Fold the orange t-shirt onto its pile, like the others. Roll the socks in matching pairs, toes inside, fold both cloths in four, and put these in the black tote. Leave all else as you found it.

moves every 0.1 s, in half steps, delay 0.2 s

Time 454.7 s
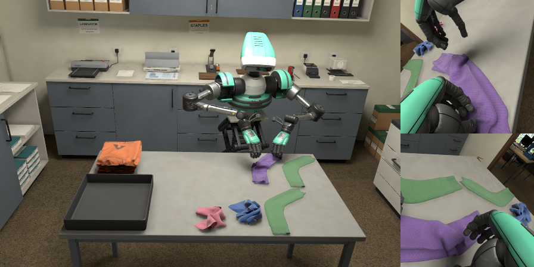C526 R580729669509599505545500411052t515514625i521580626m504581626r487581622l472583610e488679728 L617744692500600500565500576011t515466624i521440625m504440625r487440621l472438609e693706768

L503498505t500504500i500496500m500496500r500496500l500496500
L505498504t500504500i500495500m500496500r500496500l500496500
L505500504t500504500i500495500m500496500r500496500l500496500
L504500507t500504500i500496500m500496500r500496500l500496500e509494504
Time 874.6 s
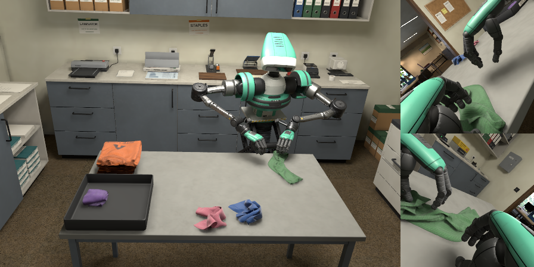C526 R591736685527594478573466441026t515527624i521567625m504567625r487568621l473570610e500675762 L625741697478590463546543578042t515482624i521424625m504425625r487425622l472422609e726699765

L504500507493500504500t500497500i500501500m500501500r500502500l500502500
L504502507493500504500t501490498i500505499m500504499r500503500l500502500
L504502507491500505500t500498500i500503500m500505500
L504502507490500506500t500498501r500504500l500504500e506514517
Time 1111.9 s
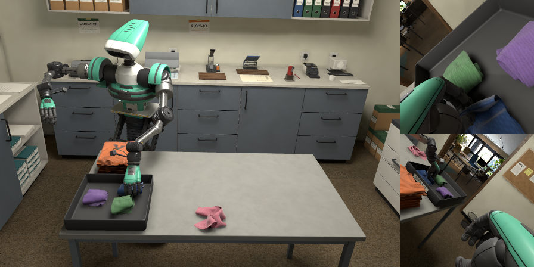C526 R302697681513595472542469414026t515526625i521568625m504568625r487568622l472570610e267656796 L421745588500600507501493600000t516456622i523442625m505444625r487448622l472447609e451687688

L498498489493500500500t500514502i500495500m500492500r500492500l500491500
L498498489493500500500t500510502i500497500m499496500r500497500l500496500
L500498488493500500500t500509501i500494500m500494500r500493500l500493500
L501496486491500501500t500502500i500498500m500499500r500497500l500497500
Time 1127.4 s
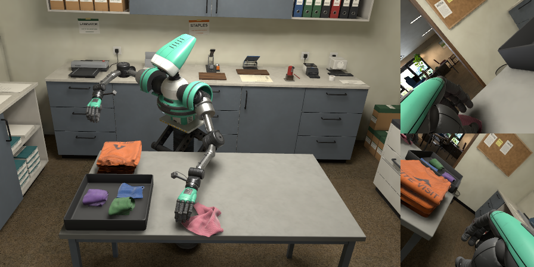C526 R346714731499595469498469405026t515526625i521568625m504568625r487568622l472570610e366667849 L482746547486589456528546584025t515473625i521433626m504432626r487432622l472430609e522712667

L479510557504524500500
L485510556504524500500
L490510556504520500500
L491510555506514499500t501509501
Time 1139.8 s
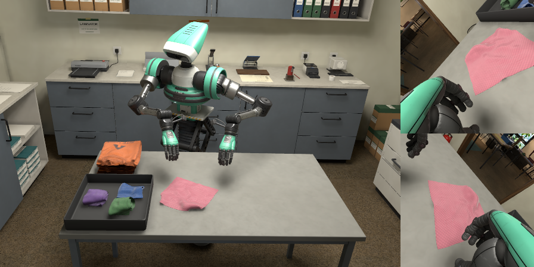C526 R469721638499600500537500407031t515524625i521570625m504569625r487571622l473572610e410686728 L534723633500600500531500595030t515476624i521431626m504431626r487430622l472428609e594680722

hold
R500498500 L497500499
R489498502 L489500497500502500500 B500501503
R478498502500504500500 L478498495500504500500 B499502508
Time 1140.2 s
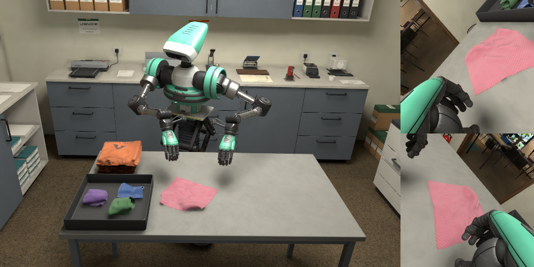C526 R469721638500600500537500407031t515524625i521570625m504569625r487571622l473572610e410686728 L533723633500600500531500595030t515476624i521431626m504431626r487430622l472428609e594680722

R469500503500506500500 L469498491500506500500 B498503513
R464500503500506500500 L463498490500506500500 B498503516
R464500503500506500500 L463500490500506500500 B498504516
R469500503 L469500491 B498503513
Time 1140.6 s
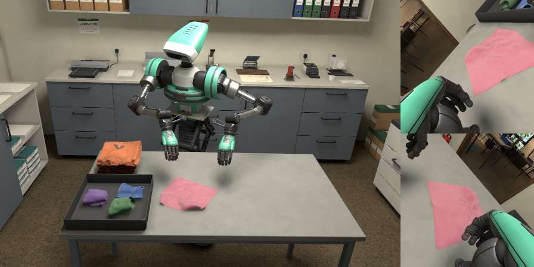C526 R468721638500600500537500407031t515524625i521570625m504569625r487571622l473572610e409687727 L533723633500600500532500595030t515476624i521431626m504431626r487430622l472428609e596677721

R480500503 L481498495 B499502508
hold
R497500499500502500500 L496500500498502501500
hold
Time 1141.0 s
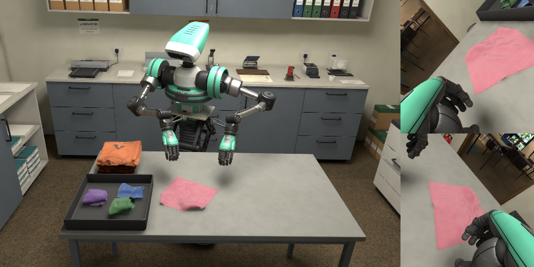C526 R469720638500600500538500408031t515524625i521570625m504569625r487571622l473572610e408688727 L534723633500600500530500595030t515476624i521431626m504431626r487430622l472428609e599669719

hold
R501498502
hold
hold
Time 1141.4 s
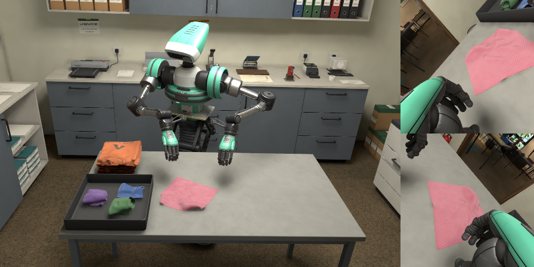C526 R469721638500600500537500407031t515524625i521570625m504569625r487571622l473572610e409688727 L533723633500600499531501595030t515476624i521431626m504431626r487430622l472428609e599670719

R504508495503504501500 L491508485502506499500e493494481
R507518489503510501500 L488516470503510498500e481516469
R512528481504514500500 L485522453503512498500e467554466
R516538476507520500500e537488484 L472534440505518497500e443590453
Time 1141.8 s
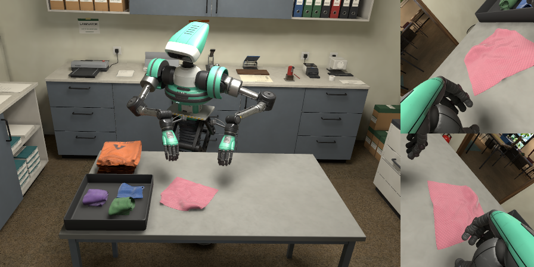C526 R469721638500600500536500407031t515524625i521570625m504569625r487571622l473572610e409688726 L533724632500600500533500594030t515476624i521431626m504431626r487430622l472428609e598670717

R518544472510524501500e542474477 L465538428507524496500
R517542471509526504500e549468477 L463538429507528493500
R515542474509528504500e556470480 L467536435507528493500
R514538480510528501500e558472483 L473532444506528494500
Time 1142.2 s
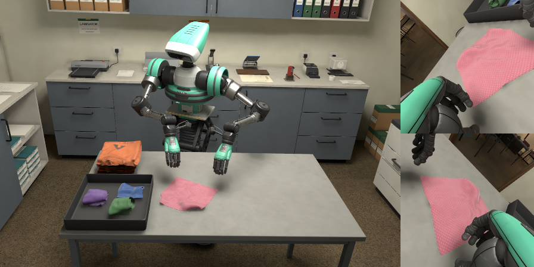C526 R473730632500600507520507402031t515524625i521570625m504569625r487571622l473572610e420683721 L527732618503600506547493588030t515476624i521431626m504431626r487430622l472428609e582688704

R509534485510528501500e561472488 L479530454507528496500
R507530489508528502500e565474491 L485530467507526496500
R505526492507524503500e561478496 L490526480504522495500
R502524496506514501500e545486501 L498524492502514496500
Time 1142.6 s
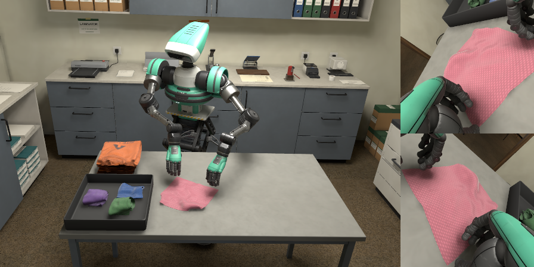C526 R475738628501599514502514401031t515524625i521570625m504569625r487571622l473572610e430679719 L522738608509599510562486577030t515476624i521431626m504431626r487430622l472428609e570691695

R500522500502506499500e526496500 L501520497502506499500
R500518500e515502502 L500518500500502500500
R501516502e513504502 L498516501
R501516502e510500501 L501516502
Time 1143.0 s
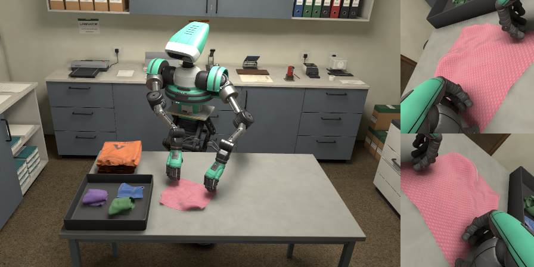C526 R475743627502598518490518402031t515524625i521570625m504569625r487571622l473572610e440675718 L521744605512598513570482569030t515476624i521431626m504431626r487430622l472428609e564691692

R500512500e506496499 L500512500
R499506498e503496498 L500508500
R498504501e502498499 Li500499500m500499500
L501504502
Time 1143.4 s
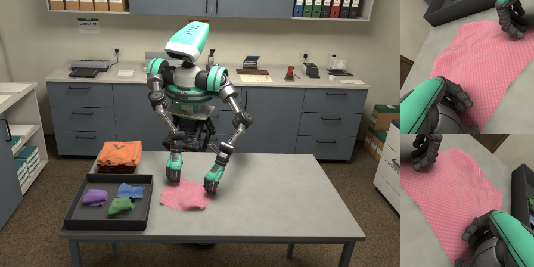C526 R475746627502598517490517402030t515524625i521569625m504569625r487571622l473572610e442675719 L520747605512599512571483569030t515476624i521431625m504431626r487430622l472428609e563692692

Rm500501501
Ri500502501 Li500498500
Rm500502501
R498504504 L500504504
R495504508501498502500 L499504514502496499500m500498500
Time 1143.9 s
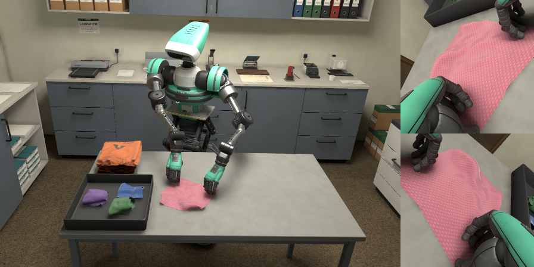C526 R475746627502599517490517402030t515524625i521569625m504569625r487571622l473572610e442675719 L520747605512599512571483569030t515476624i521431625m504431625r487430622l472428609e563692692

R493504516501494502500 L498504527502492499500
R489504523502490499500 L499504540502490499500
R486504530502488499500i500501500 L497504549502490499500i501499501
R485504533503488501500 L496504551502490499500
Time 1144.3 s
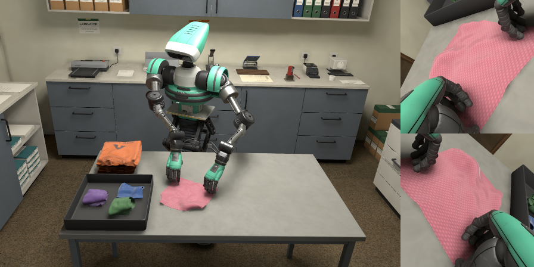C526 R475746629501599517492517402031t515524625i521570626m504570626r487571622l473572610e436676718 L520747608512599512569483571031t515476624i521430625m504430625r487430622l472428609e566693694

R488504533503488501500 L496504551502488499500
R489504532502488499500 L496504551502488499500m500501500
R488504531502488499500 L496504551503488501500
R488502531503488501500i499500500 L496504551503488501500i500499500
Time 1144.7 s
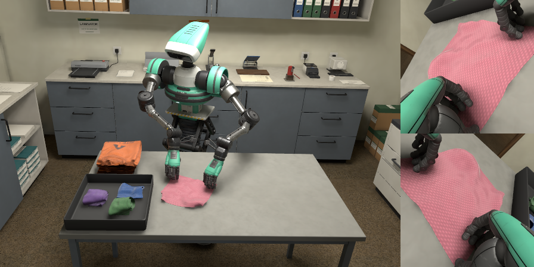C526 R472746635500599517501517401032t515524625i521570626m504570626r487571622l473572610e423677719 L519747618511599512563483576031t515476624i521430626m504429625r487430622l472428609e574693701

R489502532503488501500 L496504551502488499500
R489502532500488500500i500500499 L496504551502488499500
R491502531500488500500i500500499m500500499 L496504551502488499500
R491502531502490499500 L496504551502490499500
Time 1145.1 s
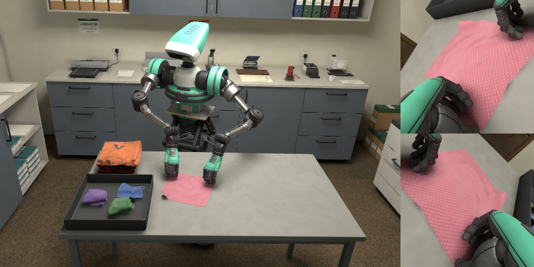C526 R470746642498599517509517402032t515524625i520570626m504570626r487571622l473572610e414678721 L519747629510599513556484581031t515476624i521430625m504430625r487430622l472428609e581692707

R493502530502490499500 L496504551502490499500
R493500530501488502500i501500501 L496504551503488501500
R493500530501488502500m500500501 L496504551503488501500
R493500530502488499500i501499501 L496504551502490499500
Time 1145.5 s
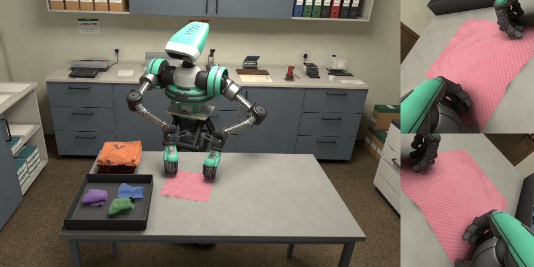C526 R468747648497599517517517403031t515524625i520570625m504570625r487571622l473572610e406679723 L518747639509599514549484586031t515476624i521430625m504430625r487430622l472428609e587689711

R493502530502490499500e473494510 L497504553503490498500
R493502530500490500500 L495504553503488498500
R493502530500488500500 L495504553502488499500i499500500
R494502529503488501500i499500500 L496504551502490499500
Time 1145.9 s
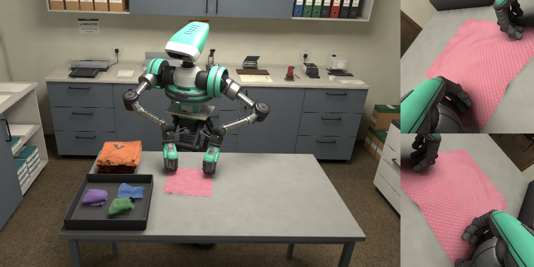C526 R467746655496599516525517405031t515524625i521569626m504570625r487571622l473572610e400678726 L517747650507599515542484589031t515476624i521430625m504430625r487430622l472428609e591686715

R494502529503490501500 L496504551502490499500
R494502529500490500500i499501500 L496504551503488501500e512482509
R496502528500490500500i500501500m500499500 L497504549502488499500e510482505
R496502521503492501500 L497504537502492499500i501499500e506490506
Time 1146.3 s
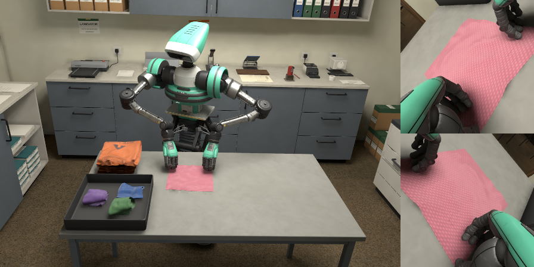C526 R466746661494599516533517407031t515524625i521569626m504570625r487571622l473572610e395678728 L516747660506599515535484592031t515476624i520430625m504430625r487430622l472428609e595682718

R497502514503494501500 L499504524
L499504514503498501500
Rm500501500
R500502500500500500500i501501500 Lm500500501
